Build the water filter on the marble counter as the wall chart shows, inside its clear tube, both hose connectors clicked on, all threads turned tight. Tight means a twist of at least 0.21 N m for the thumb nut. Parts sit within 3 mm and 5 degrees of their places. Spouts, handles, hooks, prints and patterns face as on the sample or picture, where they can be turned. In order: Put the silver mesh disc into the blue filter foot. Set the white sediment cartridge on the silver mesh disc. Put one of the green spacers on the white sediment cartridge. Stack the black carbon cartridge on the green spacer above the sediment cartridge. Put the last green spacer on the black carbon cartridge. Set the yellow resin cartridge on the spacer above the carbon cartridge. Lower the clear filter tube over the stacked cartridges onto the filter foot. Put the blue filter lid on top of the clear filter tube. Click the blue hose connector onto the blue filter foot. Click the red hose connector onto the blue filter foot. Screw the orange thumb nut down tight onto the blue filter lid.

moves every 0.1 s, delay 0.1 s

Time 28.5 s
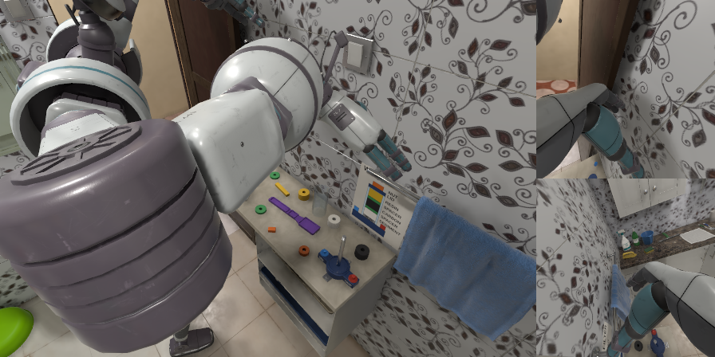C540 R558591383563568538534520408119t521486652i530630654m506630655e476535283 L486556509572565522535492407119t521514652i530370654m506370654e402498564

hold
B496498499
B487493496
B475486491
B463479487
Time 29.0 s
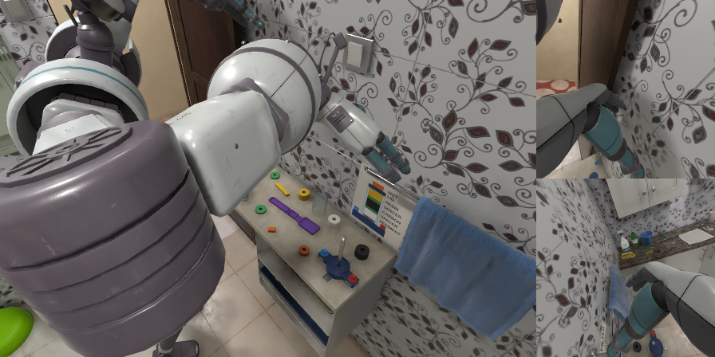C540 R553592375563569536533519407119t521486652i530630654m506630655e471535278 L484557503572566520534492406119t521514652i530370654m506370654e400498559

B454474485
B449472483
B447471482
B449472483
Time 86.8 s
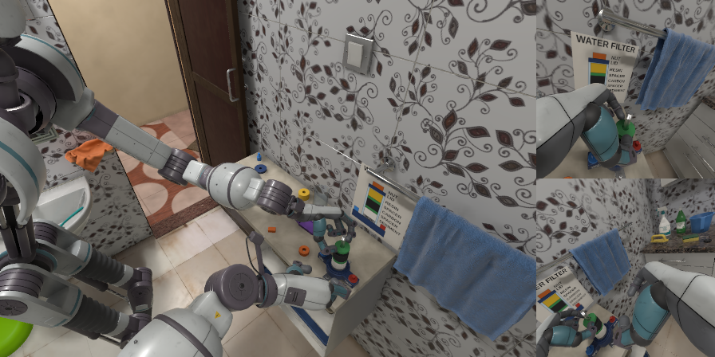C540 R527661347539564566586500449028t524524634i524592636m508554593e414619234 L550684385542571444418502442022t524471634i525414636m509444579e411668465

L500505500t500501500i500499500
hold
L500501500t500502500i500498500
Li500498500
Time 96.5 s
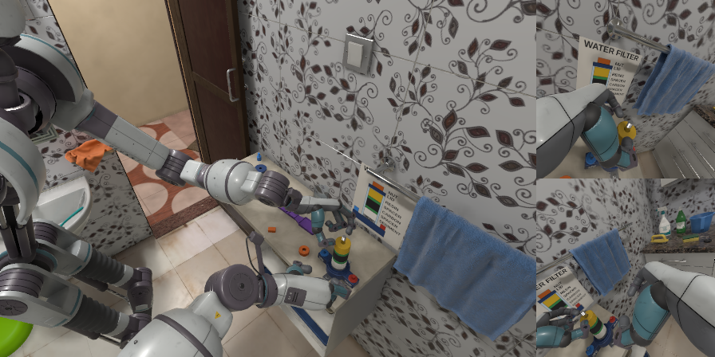C540 R527661347539564566586500449028t524524634i524592636m508554593e414619234 L548672387543564436418497442028t524476634i525408635m509446590e409669469

L489462517m500500502e502491520
L490462515e504491516
L493470510e505492512
L496477506
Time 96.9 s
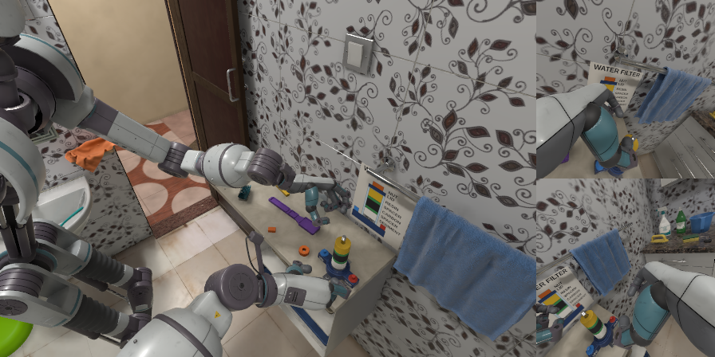C540 R527661347539564566586500449028t524524634i524592636m508554593e414619234 L543656394543564436418497442028t524476634i525408635m509446593e410665476

L498488503
hold
hold
hold
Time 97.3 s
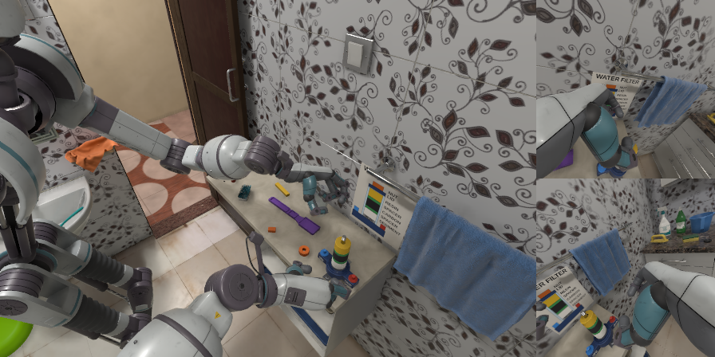C540 R527661347539564566586500449028t524524634i524592636m508554593e414619234 L542652395543564436418497442028t524476634i525408635m509446593e411664477

Lt500501501i499499503
Lt501506509i498491511
Lt501519518i497477518
Lt500530518i498471515
Lt497530509i499477507
hold
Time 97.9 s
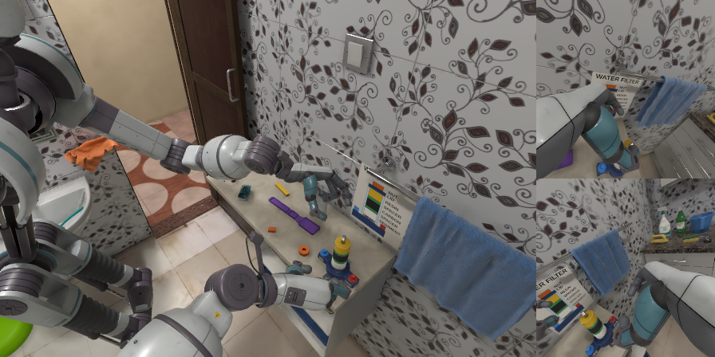C540 R527661347539564566586500449028t524524634i524592636m508554593e414619234 L542652395543564436418497442067t525500654i521379654m509446593e411664477

Lt497509498i500494499
hold
hold
hold
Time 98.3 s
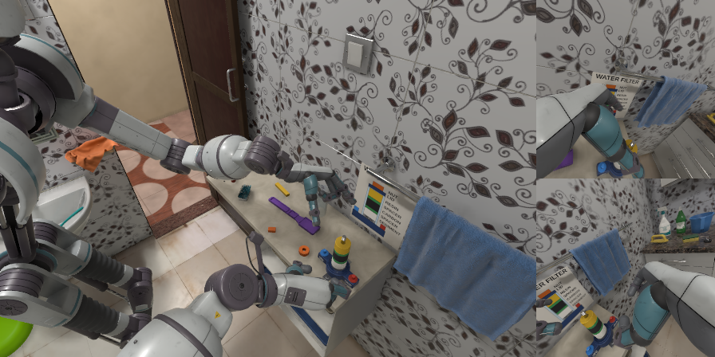C540 R527661347539564566586500449028t524524634i524592636m508554593e414619234 L542652395543564436418497442084t521513652i521371653m509446593e411664477

L497504509500496500500t500492501i500510502
L494507519500492500500t500489501i500514502
L491511527501488500500t500487501i500515502e483511501
L490513533501485500500t500489500i500512500e481512500
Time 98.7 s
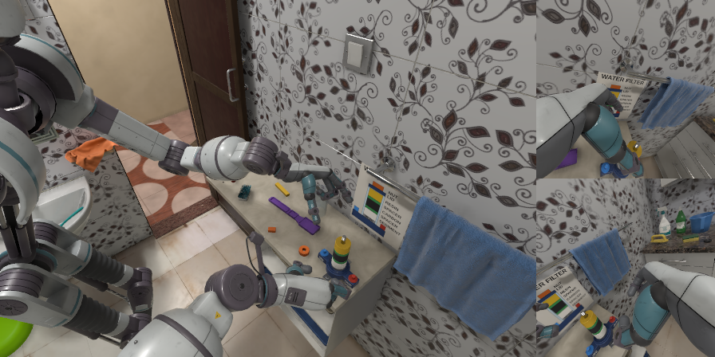C540 R527661347539564566586500449028t524524634i524592636m508554593e414619234 L541654401548564440423497436070t521505653i521382654m509446593e406667477

L488516536501483500500t500489500i500511500e479514498
L488516537501482500500t500489500i500504500e480513497
L489515536501482500500t500494500i500504500e481512496
L489515537501482500500t500499500e483511495
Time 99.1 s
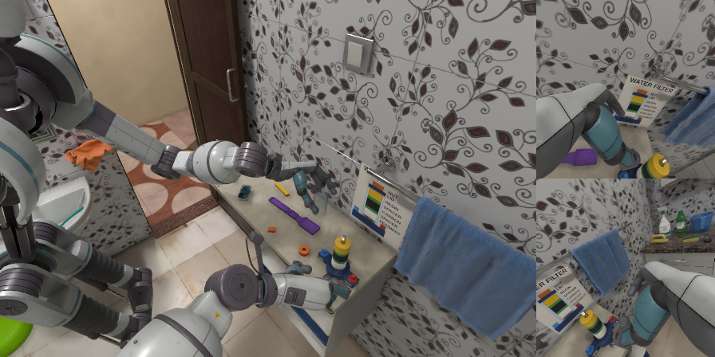C540 R527661347539564566586500449028t524524634i524592636m508554593e414619234 L537661417561565454441498419052t521491653i521393655m509446593e397673477

L489517537501482500500t500497500i500507500m500500499e484510494
L489517537502482500500t500499500i500501500m500500501e486509494
L490516537502482501500t500496500i500503500m499500500e488507494
L490515536501483501500t500499500i500498500m500500501e490506493
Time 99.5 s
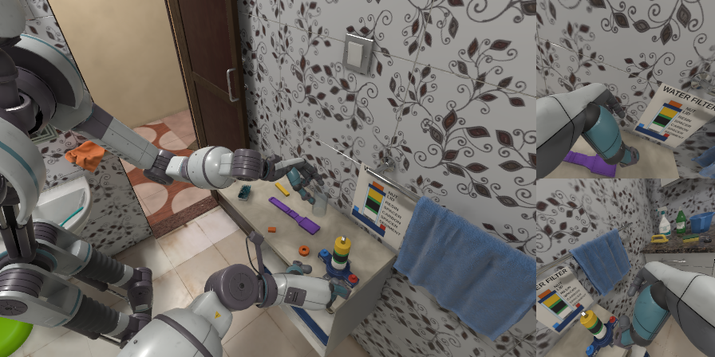C540 R527661347539564566586500449028t524524634i524592636m508554593e414619234 L533667434571565472464499407047t521489653i521397655m509446593e390677475

L491513531501485500500e492505494
L493512526501487500500e495504495
L496508517501491500500e498503496
L498503508501495500500e500501498
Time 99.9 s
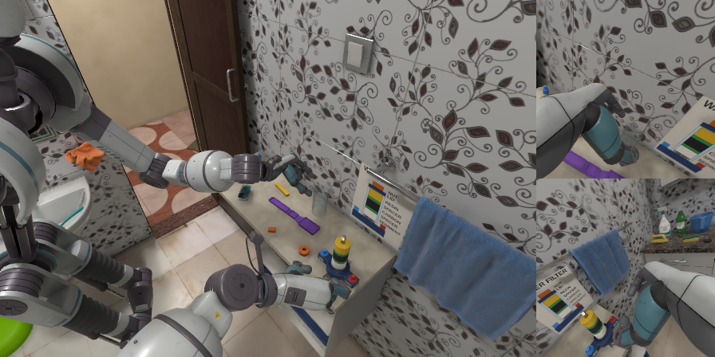C540 R527661347539564566586500449028t524524634i524592636m508554593e414619234 L530673448574566488484499401047t521488653i521396655m509446593e387679473

hold
hold
hold
L507507500
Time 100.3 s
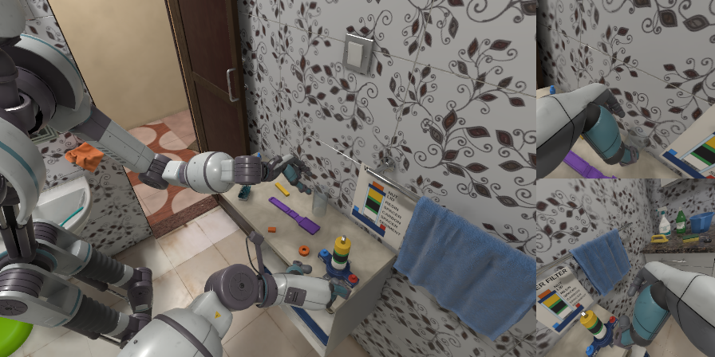C540 R527661347539564566586500449028t524524634i524592636m508554593e414619234 L530673449575566490487500401047t521488653i521396655m509446593e388679473

L515514499
L519518498
L519517498t500498500i500502500e513494502
L516516498t500495500i500505500e512493505
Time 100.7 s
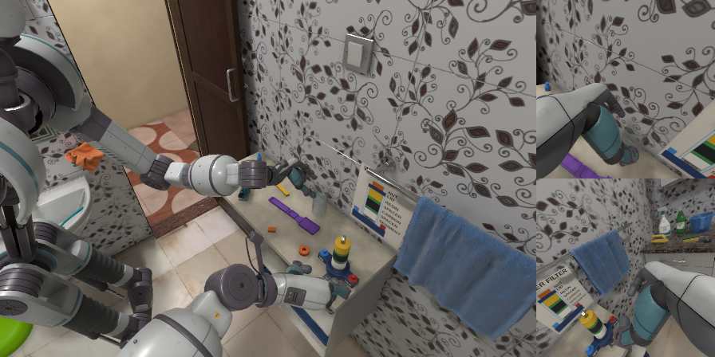C540 R527661347539565565586500448028t524524634i524592636m508554593e414619234 L536679448575566490487500401047t521488653i521396655m509446593e392678471

L514512500t500495500e509495501
L507507499t500495500i500505500
L502501500t500496500i500505500
Lt500496500i500505500
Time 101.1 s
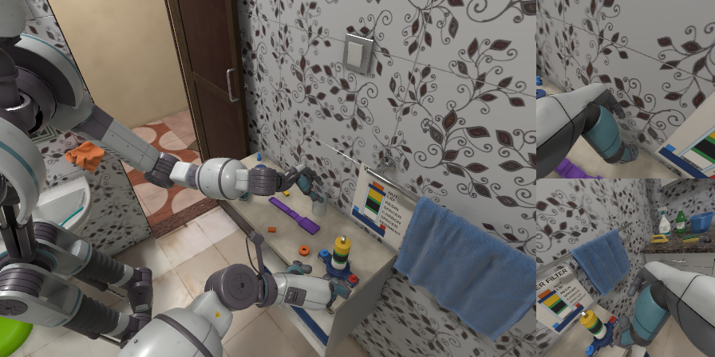C540 R527661347539565566586500448028t524524634i524592636m508554593e414619234 L541683447575566490487500401039t522483653i521401655m509446593e394676471

Lt500496500i500505500
Lt500496500i501505500
Lt500501500i500501500
Lt500495499i500505499m500500499
L500497500t501489498i501511498m500501496
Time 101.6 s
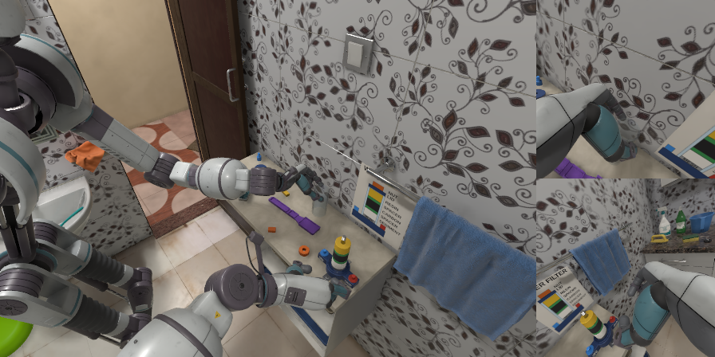C540 R527661347539564566586500449028t524524634i524592636m508554593e414619234 L541683448575566490487500401034t521480653i521406655m509446593e394676471

L500489498500501500500t501483498i502516498
L499481495500502500500i502515498m500500496
L497472487500505500500t501483498i502516498m500500496e505496504
L495467478500509500500i502517497m500500496e506495507
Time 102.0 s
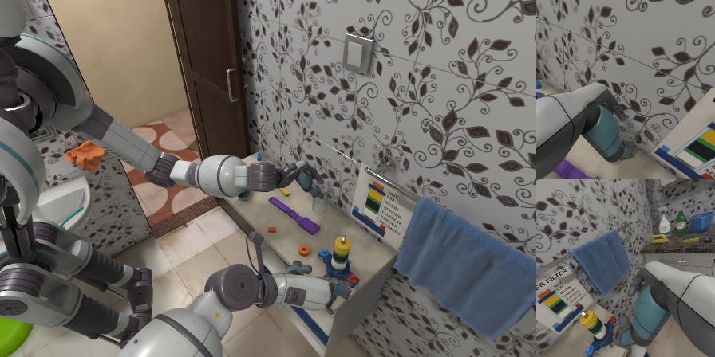C540 R527661347539564566586500449028t524524634i524592636m508554593e414619234 L540676445574566487483500401031t522478653i522407655m509446588e396676472

L494464472500512500500m500500496e506495507
L493465468500513501500m500500496e506495505
L494464466500514500500e509493505
L494465466499514500500m500500496e510492505
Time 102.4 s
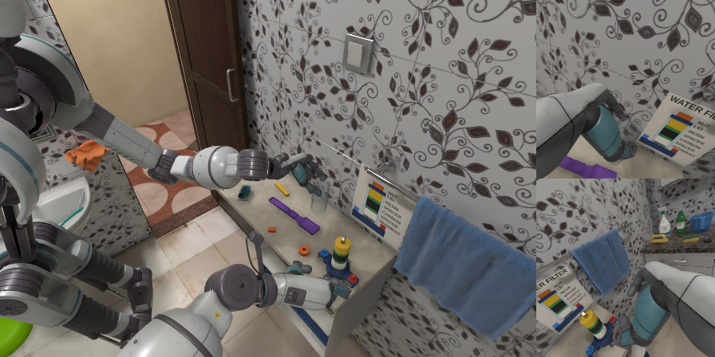C540 R527661347539564566586500449028t524524634i524592636m508554593e414619234 L537660431571566474465501406031t522478653i522408655m509446583e399673474

L494467466499514500500e512492503
L496465465500515500500e515491502
L500468464500516500500m500499498e518489500
L505471462500516500500e525481509
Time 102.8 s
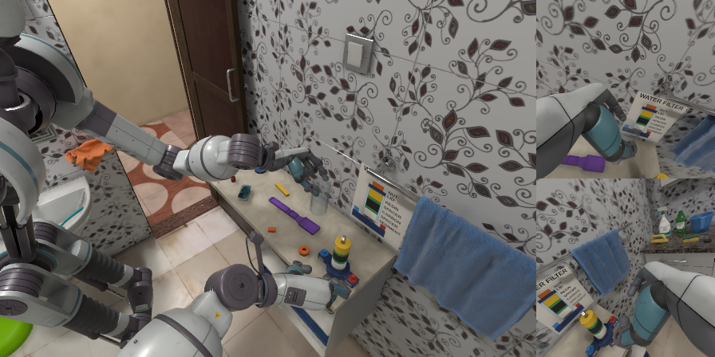C540 R527661347539564566586500449028t524524634i524592636m508554593e414619234 L534645415563566459445501416031t521478653i522408655m509446580e405669475

L511475461499516500500e530473514
L517480461499516501500e530475506
L524486461500516500500e528480495
L528493462500515500500e526484490
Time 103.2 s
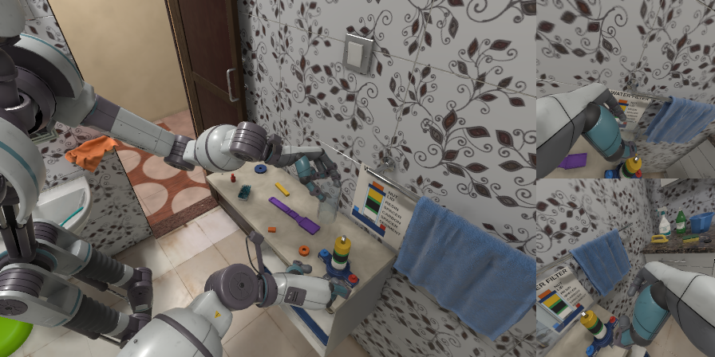C540 R527661347539565565586500448028t524524634i524592636m508554593e414619234 L540636397552566446427501431031t522478653i522408655m509445579e418659476

L527501470499513500500e520488490
L522506479499509500500e512492492
L512508489499505500500
L504505497
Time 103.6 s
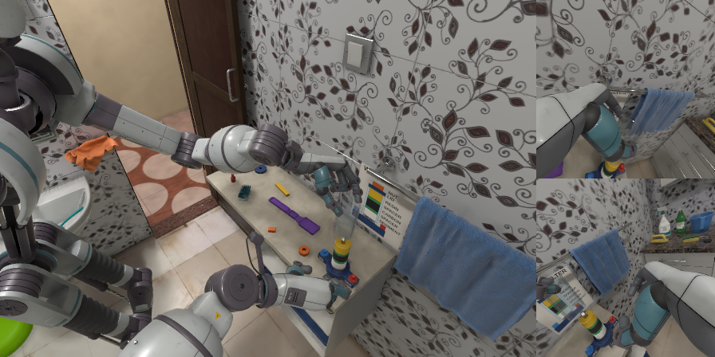C540 R527661347539564566586500448028t524524634i524592636m508554593e414619234 L548637386543566439418500443031t522478653i522408655m509445579e425655472

hold
hold
hold
hold
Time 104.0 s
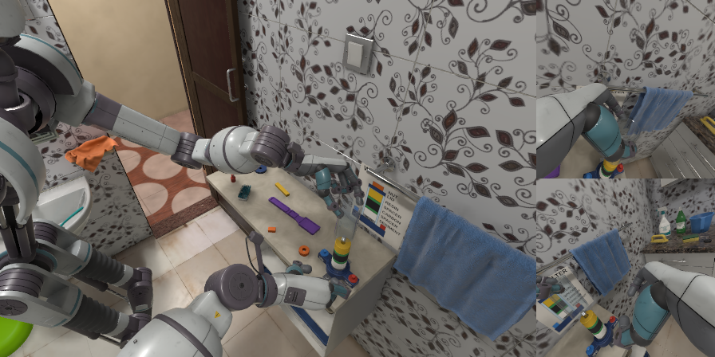C540 R527661347539564566586500449028t524524634i524592636m508554593e414619234 L549638386543566438418500443031t521478653i522408655m509445579e424655472

hold
L500510500500500499500
L500519501
L499523501499500499500
L500519500e492507501
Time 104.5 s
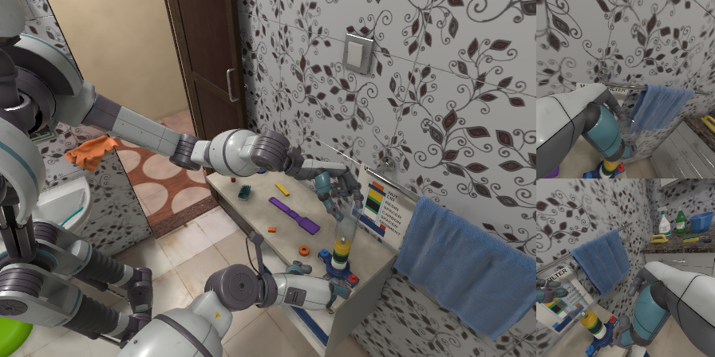C540 R527661347539564566586500449028t524524634i524592636m508554593e414619234 L549645386544565438418501443031t521478653i522408655m509445579e421658472

L500520500
L500521500
L500527500
L500531500e489509498
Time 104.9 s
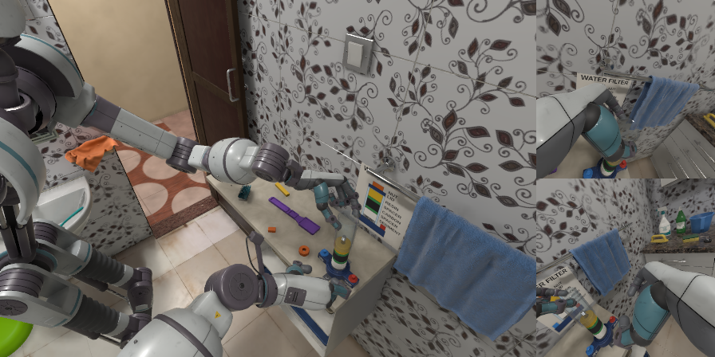C540 R527661347539564566586500449028t524524634i524592636m508554593e414619234 L549653386544565438418501443031t522478653i522408655m509445579e417662472

L499534500e489509499
L500533501e490509498
L500533500e490509496
L500530500e491508496
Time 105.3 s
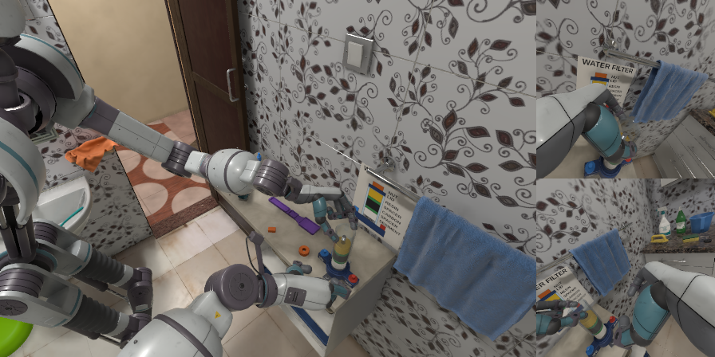C540 R527661347539565566586500449028t524524634i524592636m508554593e414619234 L549668386544565438418500443031t521478653i522408655m509445579e412666471

L500522500
L499517500
L500507500
hold
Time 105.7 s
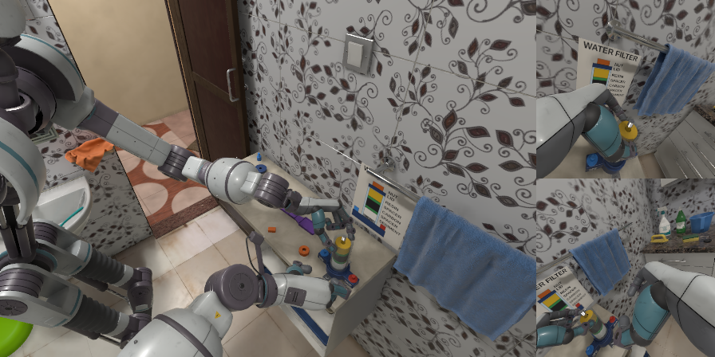C540 R527661347539564566586500449028t524524634i524592636m508554593e414619234 L549676386544565438418501443031t522478653i522408655m509445579e410668470

hold
Lt501487498i502512498m500499500
L500500501t500496500i500504500
Lt499500500i500499500m500501500
Lt500501500m500501500
Li500499500
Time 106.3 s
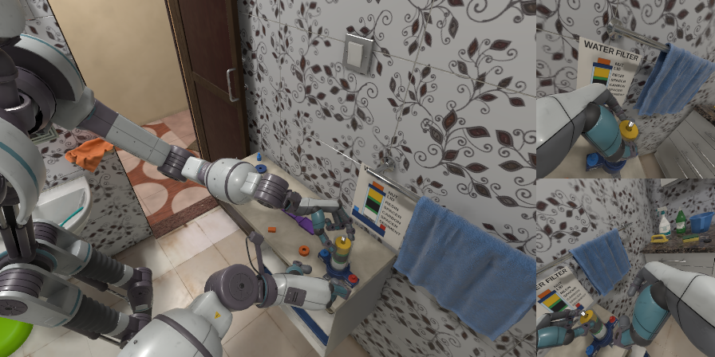C540 R527661347539564566586500449028t524524634i524592636m508554593e414619234 L549676386544565438418501443034t522480653i522406655m509445579e410668470

Lt500501500
Lt500503500i500497500
L500500500t499507500i500493500m500500504
Li500492500m500500507
Lt500504500i500495500m500500507
L499499501t500501500m500500508
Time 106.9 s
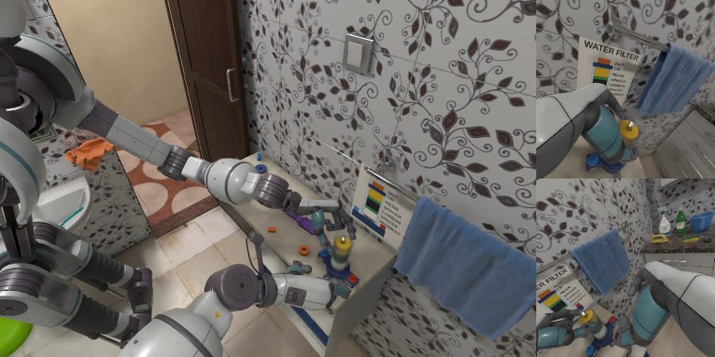C540 R527661347539564566586500449028t524524634i524592636m508554593e414619234 L549677386544565438418501443044t522487653i521398655m509446585e410668470

L496491505m500500507
L492483510i500499500
L487479518500498500500m500500503e494497517
L481482525500496501500e487500520
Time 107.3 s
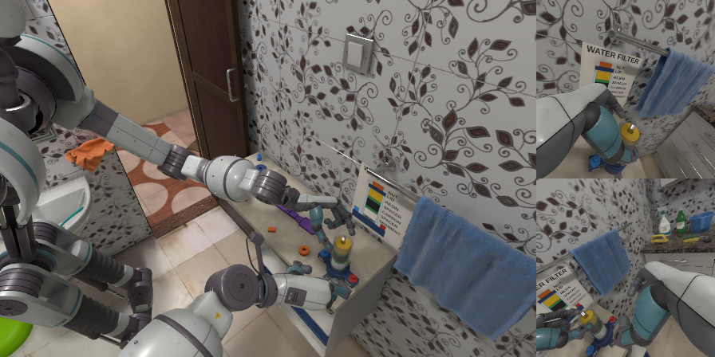C540 R527661347539564566586500449028t524524634i524592636m508554593e414619234 L546671391545565439419501441045t522487653i521397655m509446592e408667475

L475492533500492500500e476507517
L471505539500488500500e466514514
L470511542500486500500e462516511
L470512542500486500500e462515509
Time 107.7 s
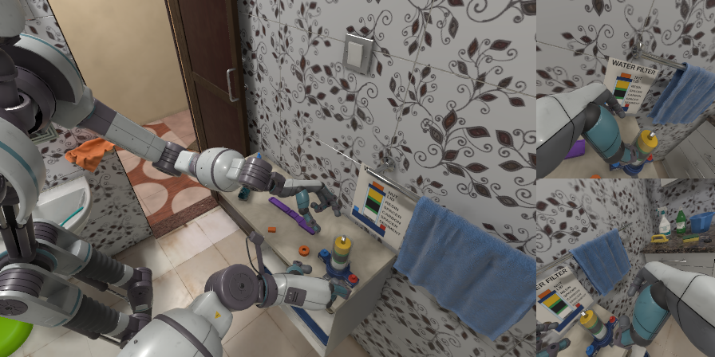C540 R527661347539564566586500449028t524524634i524592636m508554593e414619234 L536670406553565445427500431045t522487653i521397655m509446593e395672482

L471512542500486500500e462513508
L470514542500486500500e462512508
L470513542500486500500e463510507
L470514542500486500500e464509506
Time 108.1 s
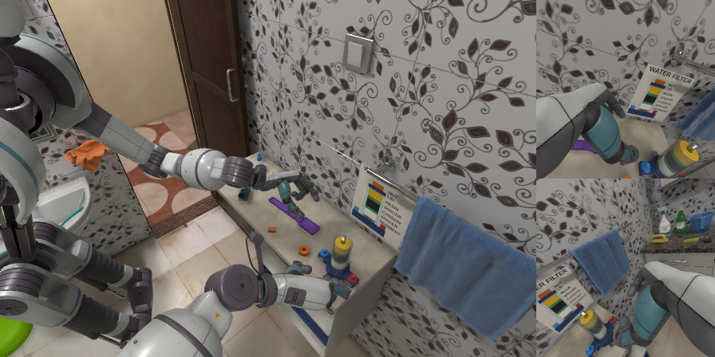C540 R527661347539564566586500449028t524524634i524592636m508554593e414619234 L524675425563564457443500418045t522487653i521397655m509446593e379677486

L471513542500486500500e465507505
L470514542501485500500e466506504
L471512542501485500500e467505504
L471513542500486500500e467504503
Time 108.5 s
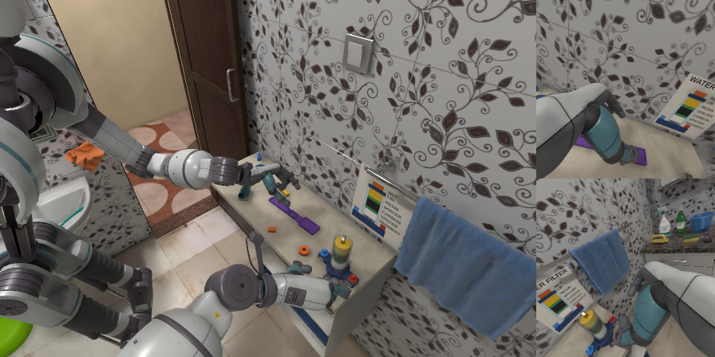C540 R527661347539564566586500449028t524524634i524592636m508554593e414619234 L511681447572564473464501407045t522487653i521397655m509446593e364679489

L471513542500486500500e468503503
L471514542500485500500e470502503
L471514542500485500500e471502502
L471513542501485500500e472501501
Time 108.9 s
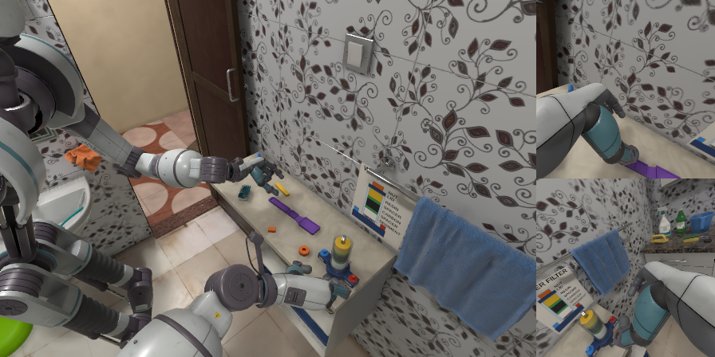C540 R527661347539564566586500449028t524524634i524592636m508554593e414619234 L500685464576564486481500402045t522487653i521397655m509446593e351680492

L471513542501485500500e474500501
L472513542500485500500e475499500
L471514543500486500500e476499500
L471513543500486500500e478499500
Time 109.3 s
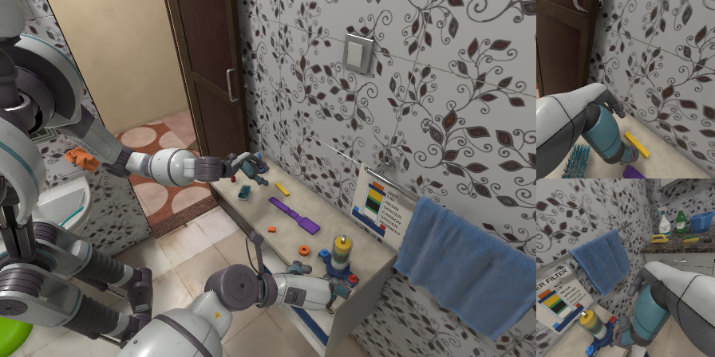C540 R527661347539564566586500449028t524524634i524592636m508554593e414619234 L488690483577563502503500400045t522487653i521397655m509446593e339679493

L471513541500485500500e480499499
L474511540501486500500e484498499
L477511535501488501500e487499499
L482510527500490501500e490500499
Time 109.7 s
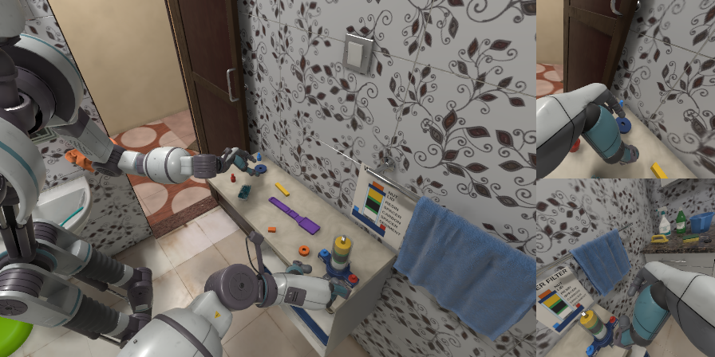C540 R527661347539564566586500449028t524524634i524592636m508554593e414619234 L477695502576563517522500402045t522487653i521397655m509446593e331678494

L489505517500493500500
L494502509
L498502503
hold
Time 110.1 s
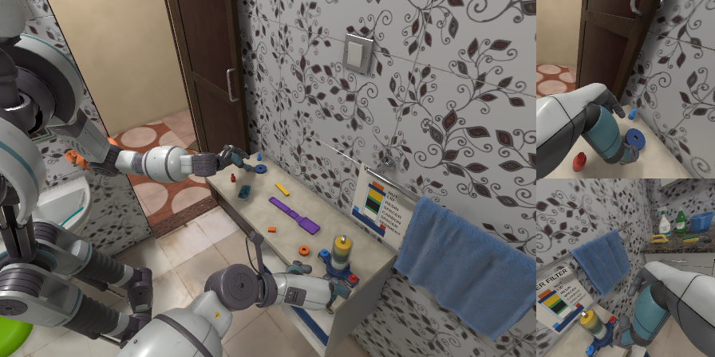C540 R527661347539564566586500449028t524524634i524592636m508554593e414619234 L472698509574563523530500405045t522487653i521397655m509446593e329678493

L500500500
hold
L501501500
L507507502
L513513505500499500500
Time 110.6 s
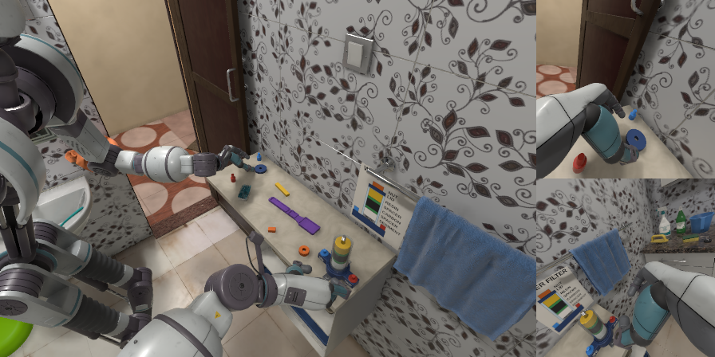C540 R527661347539564566586500449028t524524634i524592636m508554593e414619234 L474699509574563523530500405045t522487653i521397655m509446593e330679493

L517517507e515503498
L519517506t500498500i500501500
L516515506t500495500i500505500
L513512505
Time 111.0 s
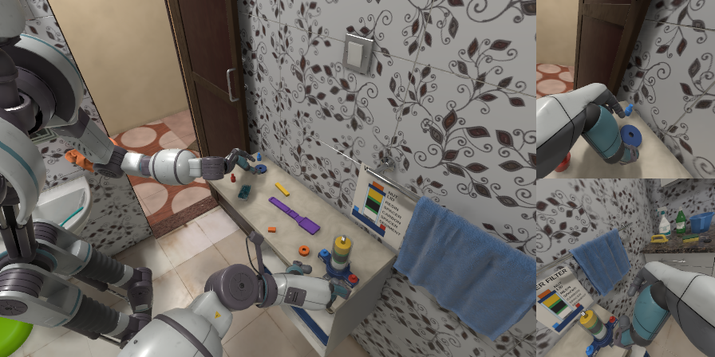C540 R527661347539565565586500448028t524524634i524592636m508554593e414619234 L481705511573564524531500405044t522486653i521398655m509446593e337680491

L507506503t500496500i500505500
Lt500496500i500505500
L500500500i500505500
Lt499496500i500505500
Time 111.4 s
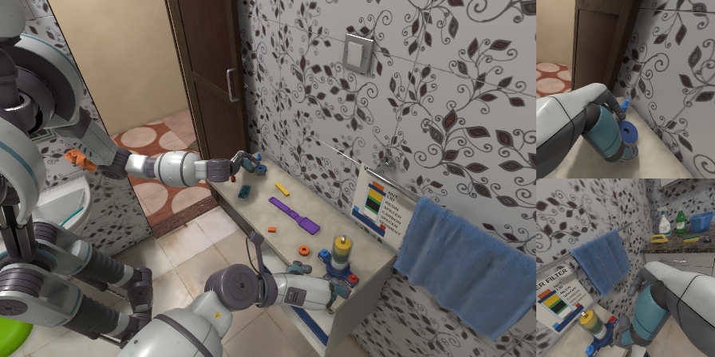C540 R527661347539564566586500449028t524524634i524592636m508554593e414619234 L483708512574563524531500405035t522480653i521405655m509446593e339680491

Lt499496500i500505500
Li501506500
L500499500t500498500i500503500
L500497499t500495499i501505499m500500498
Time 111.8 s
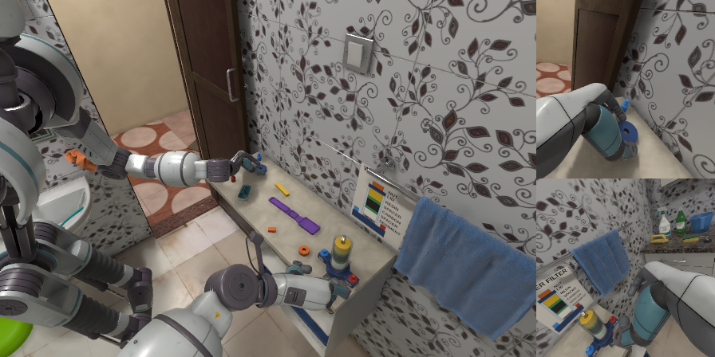C540 R527661347539564566586500449028t524524634i524592636m508554593e414619234 L483707512574563524531500405032t521480654i522408655m509446593e339680491

L502490497500501500500t501491499i501507499m500501496
L505482492500503500500e503497506
L511478480500506500500t501490499i501509499m500500496e507497506
L518479468500510500500m500500496e511499502
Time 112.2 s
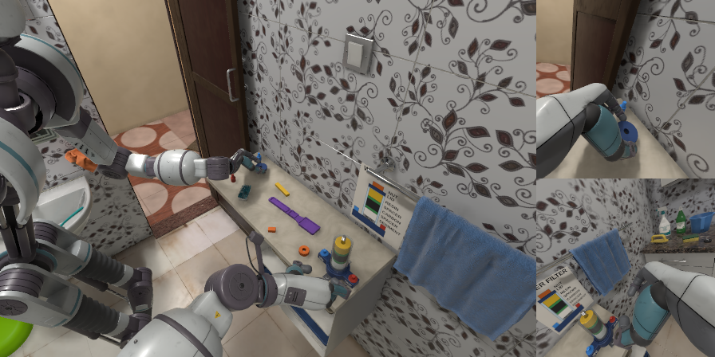C540 R527661347539564566586500449028t524524634i524592636m508554593e414619234 L485702510574563521528500404030t522478653i522408655m509447589e340680492

L523482460500512500500m500500496e514501499
L524484457500513500500m500500496e516501499
L525485456500514500500e517501499
L524485457500514500500m500500496e518501498
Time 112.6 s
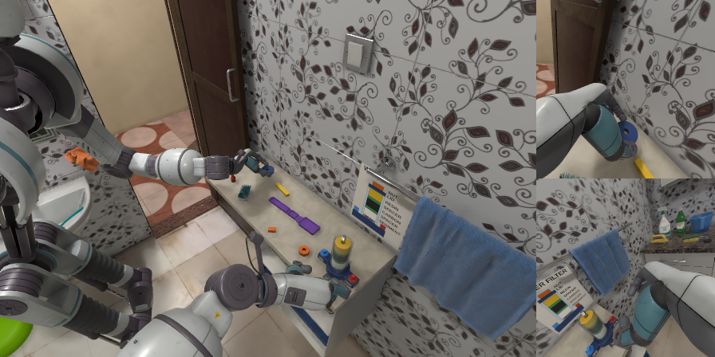C540 R527661347539564566586500448028t524524634i524592636m508554593e414619234 L495694489577564506508500400030t522478653i522409655m509446583e348680491

L524484457500513499500e519500498
L524485457500513499500e521500498
L525485457499514500500m500499498e522499498
L525485457499514500500e524499497
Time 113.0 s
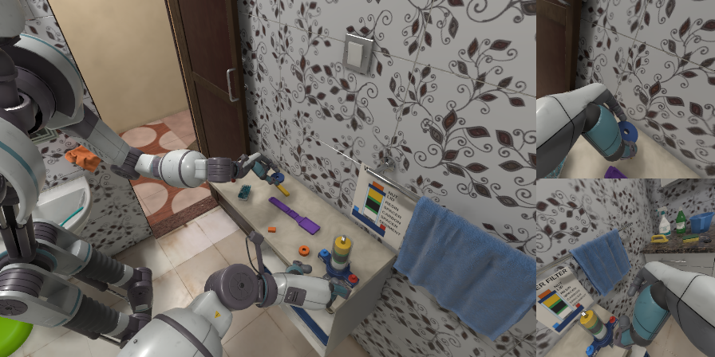C540 R527661347539565565586500448028t524524634i524592636m508554593e414619234 L504688471577563493491501400030t522478653i522409655m509446581e357681489

L525484458500514500500e525498497
L524487458500514500500m500499499e526498496
L525485457499514500500e528497496
L525484457499513500500e529496495
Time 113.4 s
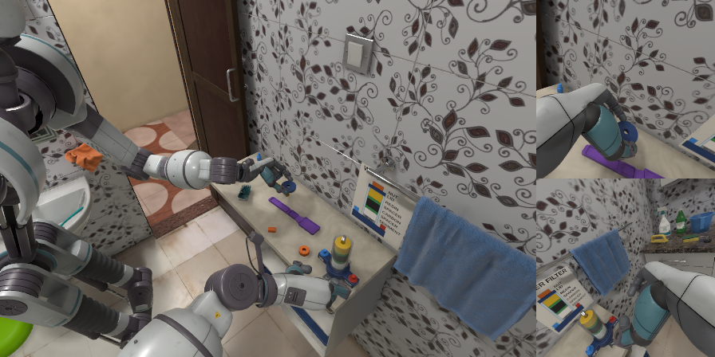C540 R527661347539565565586500448028t524524634i524592636m508554593e414619234 L515681451574564478471501404031t522478653i522409655m509445579e369680487

L526484457500513500500e530494494
L526485457500514500500e531493494
L526486458499514500500e531493494
L525485457499513500500e532492493
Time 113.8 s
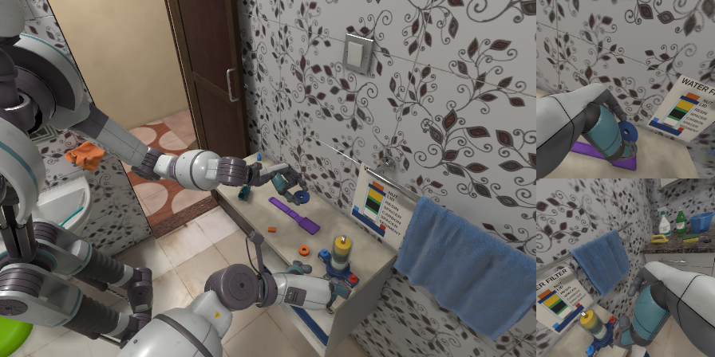C540 R527661347539565565586500448028t524524634i524592636m508554593e414619234 L525674431568564464452501412031t522478653i522409655m509445579e382677483

L526484458499513500500e533490493
L526484457499514500500e533489492
L526486458500514500500e533488491
L526485457500513499500e534486490
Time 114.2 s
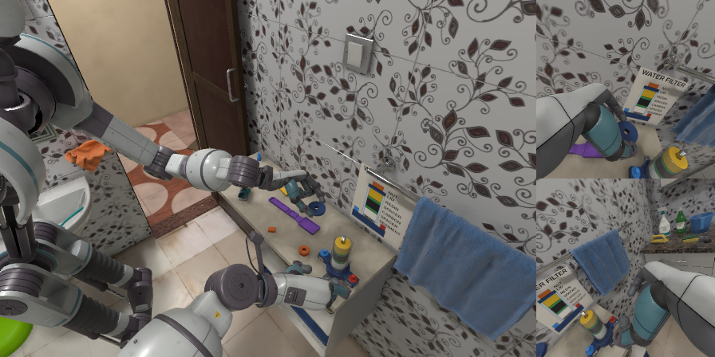C540 R527661347539565565586500448028t524524634i524592636m508554593e414619234 L535668411559564451436500423031t522478653i522409655m509445579e397672478

L526485457499513499500e535485490
L525486458499513500500e534484489
L523491464500511500500e529485489
L518496472500509500500
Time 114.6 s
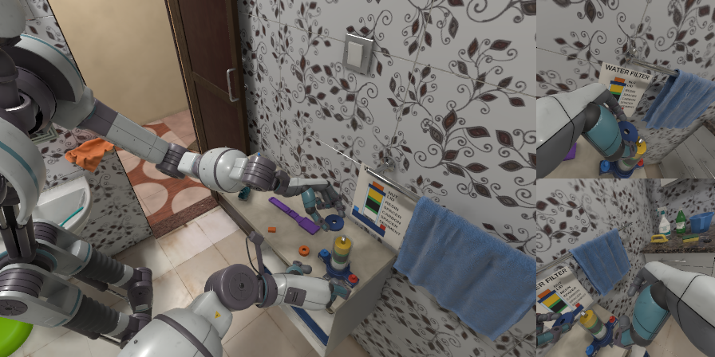C540 R527661347539565565586500448028t524524634i524592636m508554593e414619234 L545662392549563440422500437031t522478653i522409655m509445579e411666473

L510502485499505500500
L503503496499502500500
hold
hold
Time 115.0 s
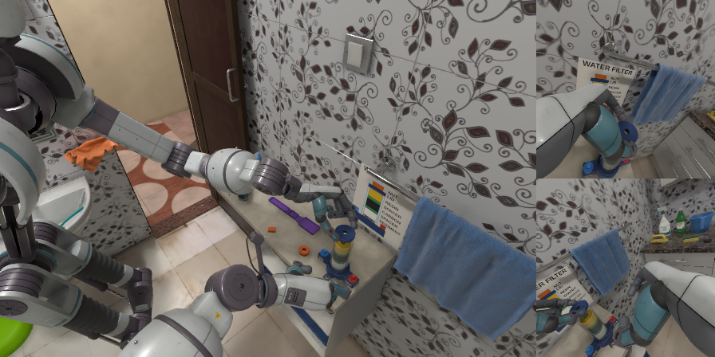C540 R527661347539564566586500448028t524524634i524592636m508554593e414619234 L548662386545563437418500442031t522478653i522409655m509445579e414664471

L500501500
Lt502491499
hold
hold
